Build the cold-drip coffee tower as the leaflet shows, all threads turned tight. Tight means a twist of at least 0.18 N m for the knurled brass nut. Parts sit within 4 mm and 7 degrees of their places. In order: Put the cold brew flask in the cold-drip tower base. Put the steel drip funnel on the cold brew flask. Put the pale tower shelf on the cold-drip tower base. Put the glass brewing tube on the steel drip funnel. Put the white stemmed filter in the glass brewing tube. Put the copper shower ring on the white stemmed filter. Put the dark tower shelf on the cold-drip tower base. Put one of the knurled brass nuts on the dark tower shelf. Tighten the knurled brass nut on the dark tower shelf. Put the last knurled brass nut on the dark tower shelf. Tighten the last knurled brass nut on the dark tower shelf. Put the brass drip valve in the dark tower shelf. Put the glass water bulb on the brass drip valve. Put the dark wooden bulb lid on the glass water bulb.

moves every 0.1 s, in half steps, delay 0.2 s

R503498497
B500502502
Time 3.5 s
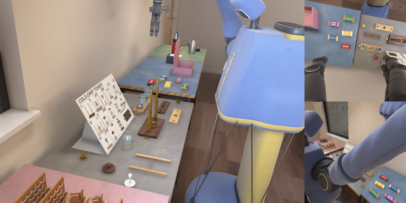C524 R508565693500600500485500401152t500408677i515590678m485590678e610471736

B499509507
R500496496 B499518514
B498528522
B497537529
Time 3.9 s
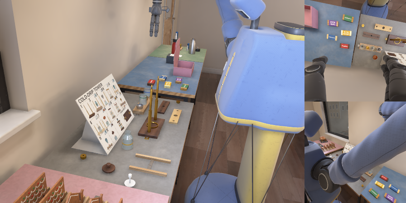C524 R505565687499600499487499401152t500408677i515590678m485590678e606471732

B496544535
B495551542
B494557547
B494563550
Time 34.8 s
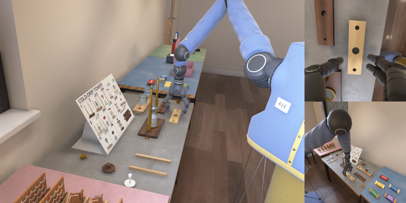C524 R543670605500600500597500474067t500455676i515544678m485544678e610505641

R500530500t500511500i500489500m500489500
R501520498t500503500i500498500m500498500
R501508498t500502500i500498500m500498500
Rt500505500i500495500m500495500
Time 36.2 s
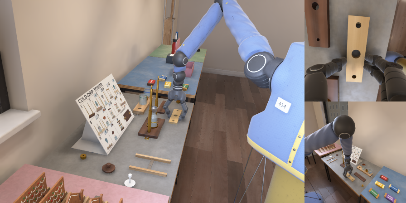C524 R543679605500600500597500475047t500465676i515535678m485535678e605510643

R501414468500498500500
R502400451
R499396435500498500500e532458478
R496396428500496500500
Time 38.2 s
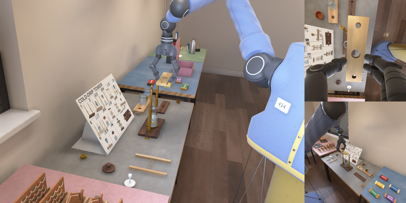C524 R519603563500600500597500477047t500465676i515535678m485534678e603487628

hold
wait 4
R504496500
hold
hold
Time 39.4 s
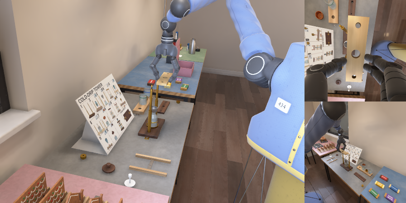C524 R519602563500600500597500477047t500465676i515535678m485534678e604487628

R448498512502502501500
R456504509
R473508504
R490510503
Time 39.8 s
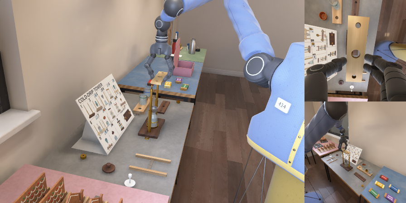C524 R510602566500600500597500476047t500465676i515535678m485534678e598487626

R500512500
R504514500
R503518499
R503516499
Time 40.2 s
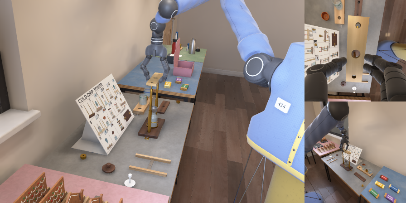C524 R506606566500600500597500476047t500465676i515535678m485534678e594489627

R503512499
R503504499
hold
hold
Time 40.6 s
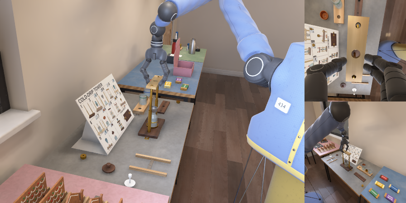C524 R506609567500600500597500476047t500465676i515535678m485534678e592491628

R501498496
hold
R501504496
R503512497
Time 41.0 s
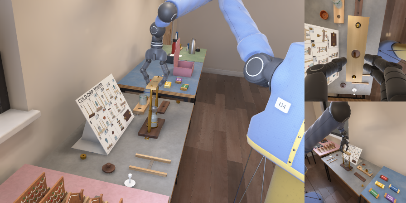C524 R506610566500600500597500476047t500465676i515535678m485534678e592491628

R503528499
R503542499
R503558499
R503566499
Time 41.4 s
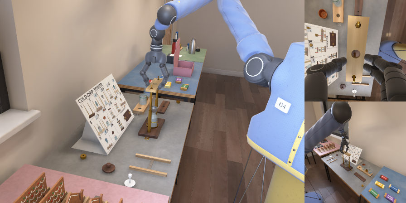C524 R506614566500600500597500476047t500465676i515535678m485534678e590492628

R503570499
R504570500
R503564499
R503554499
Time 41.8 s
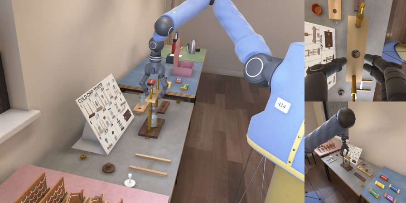C524 R506629566500600500597500476047t500465676i515534678m485534678e584500631

R503538497e482522508
R504522500t500507499i500494499m500494499e490512503
R504508500t500502500i500498500m500498500e497508503
Rt500499500i500501500m500501500e499506504
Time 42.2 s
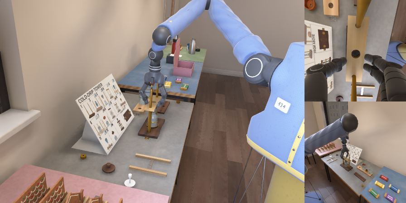C524 R506641566500600500597500476047t500464676i515534678m485534678e578507633

Rt500498500i500502500m500502500
Rt500497500i500504500m500504500
Rt500496500i500504500m500505500
Rt500495500i500504500m500505500
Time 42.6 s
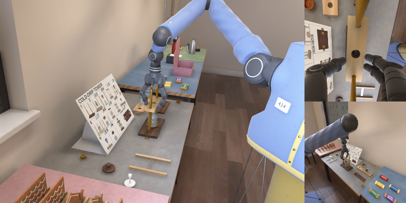C524 R506641566500600500597500476052t500462677i515537678m485536678e577507634

hold
Rt500498500i500502500
hold
hold
hold
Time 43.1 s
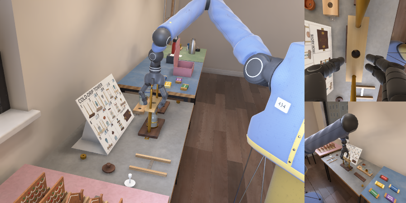C524 R506641566500600500597500476060t500458677i515541678m485541678e577507634

R503482499
R503466499
R504454501
R507452509t500498500i500502500m500502500
R512454535500498500500
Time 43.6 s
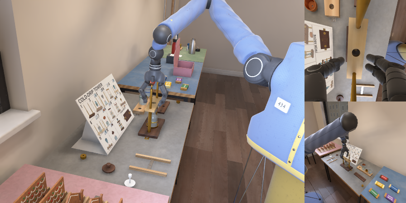C524 R506637566500600500597500476061t500458677i515541678m485541678e579505633

R519460561
R526472589500498500500
R529484610500498500500
R523496614
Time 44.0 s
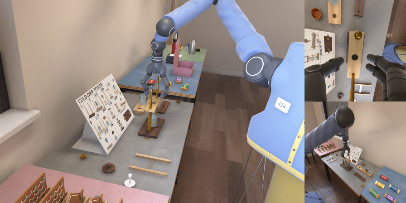C524 R509628575500600500597500477064t500456677i515542678m485542678e589499633

R514508613
R494522609502504501500
R473532610502508501500
R456538608503510499500
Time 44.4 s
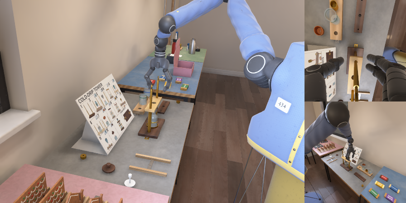C524 R513629599500600499597500478064t500456677i515542678m485542678e606496635

R447542604503510499500
R443544598502512501500
R444544594504512501500
R451546584504510501500
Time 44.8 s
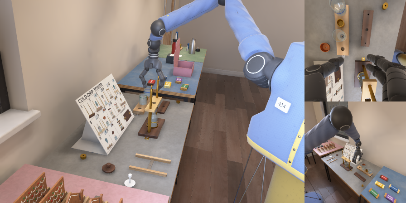C524 R503638623501600499596499471064t500456677i515542678m485543678e602500637

R457544567501510503500
R469536546
R484528526504504501500
R494512510504502501500
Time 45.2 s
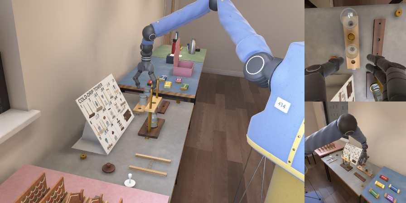C524 R493648640501600499593499464064t500456677i515542678m485542678e593508639

hold
hold
hold
hold
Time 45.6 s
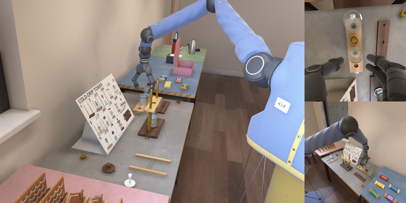C524 R492651642500600500593500463064t500456677i515542678m485543678e590510640

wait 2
R501498498
hold
R501496498
hold
R503496499
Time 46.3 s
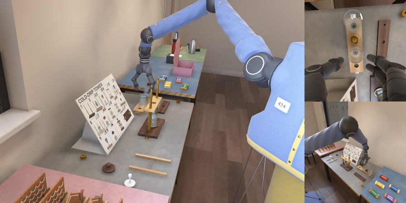C524 R491651642500600500593500463064t500456677i515542678m485543678e589511640

R503500499
R504510501
R504524501
R504538501
R503546499t500504500i500496500m500496500
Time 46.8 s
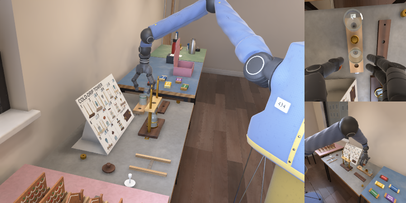C524 R492652642500600500593500463064t500456677i515542678m485543678e589511640

R503540499t500512500i500489500m500489500
R503526499t500504500i500497500m500497500
R503510499t500502500i500498500m500498500
Rt500501500i500499500m500499500
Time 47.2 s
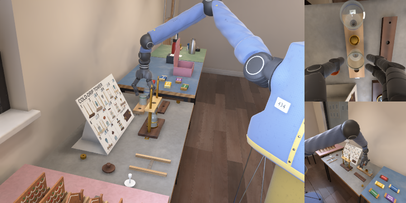C524 R492661642500600500593500463057t500459677i515539678m485539678e586516641

Rt500508498i500495499m500494499
Rt500504500i500497500m500497500
Rt500501500i500499500m500499500
Rt500504499i500496499m500496499
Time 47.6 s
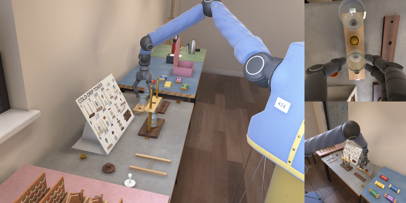C524 R492663642500600500593500463047t500465676i515535678m485535678e586517642

Rt500510497i500492498m500492498
Rt500514496i500490498m500489497
R503494499m500490498
R503480499t500513497i500490498m500489498
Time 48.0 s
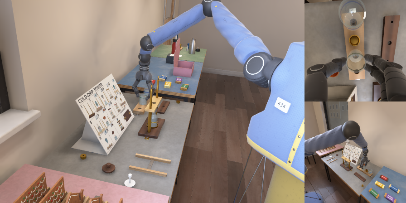C524 R492663642500600500593500463046t500466676i515534677m485534678e586517642

R503464499
R503450499
R502440494
R497430475500504500500
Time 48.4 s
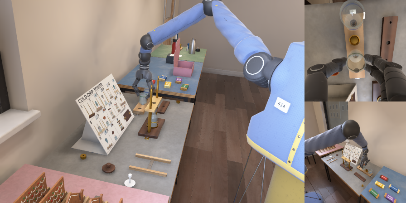C524 R492659642500600500593500463045t500467676i515533677m485534678e588513641

R493424450500508500500
R489424423500512500500
R488426403500514500500
R487432394498516499500
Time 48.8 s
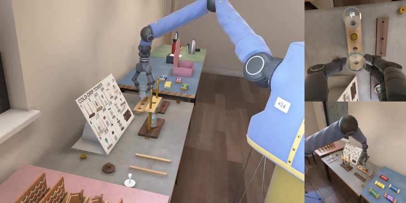C524 R491646637500600500592500460045t500467676i515533677m485534678e590509639

R487436390498516499500
R489440391498516499500
R493440390498516499500
R506442391499514497500
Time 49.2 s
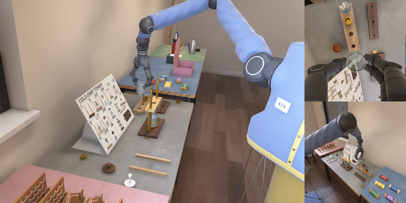C524 R487631613499600501586501449045t500467676i515533677m485534678e588505636

R522448393499512497500
R548458398498508499500
R570468407
R580480421e532460484
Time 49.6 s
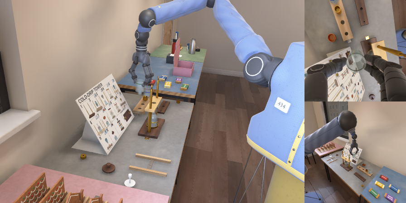C524 R488621593500600501581500441045t500467676i515533677m485534678e585503634

R575490434498500499500e531456482
R559500452e520482493
R537508469
R520508488
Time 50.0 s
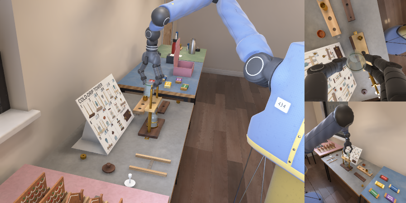C524 R502616576499600501580501440045t500467676i515533677m485534678e591496632

R508500497
hold
R503496497
hold
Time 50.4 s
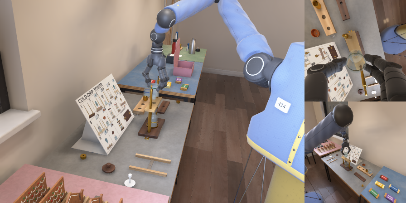C524 R507618572500600500580500440045t500467676i515533677m485534678e592497632

hold
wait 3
R504496500
hold
hold
